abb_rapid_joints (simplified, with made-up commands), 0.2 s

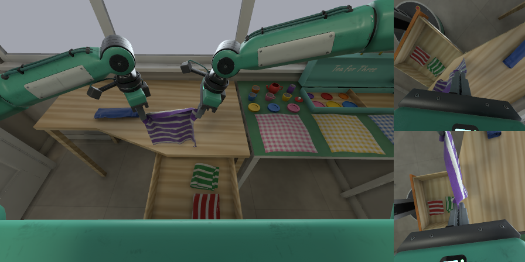R joints 115 27 -115 111 112 -51 -16, 513 -7 1000, 1 34 -94, 100 -1 1, 2. L joints 84 46 -76 117 90 -100 -170, 504 187 1000, 0 0 -100, 87 50 0, 2. Torso joints 611. Base. Head 0 52. Camera 131 1 1395, 61 0 -79, 0 -100 0
T_ROB_R: MoveAbsJ [114.9,26.7,-115.3,111.1,111.6,-51.1,-15.5], v10, fine, tool0;
T_ROB_R: g_MoveTo 2.3;
T_ROB_L: MoveAbsJ [84.0,45.9,-76.4,117.1,90.5,-100.1,-169.6], v10, fine, tool0;
T_ROB_L: g_MoveTo 2.0;
Set_torso [611.2];
Set_base [0.0,0.0,0.0];
Set_head [-0.1,52.0];

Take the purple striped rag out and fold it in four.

T_ROB_R: g_MoveTo 5.5;
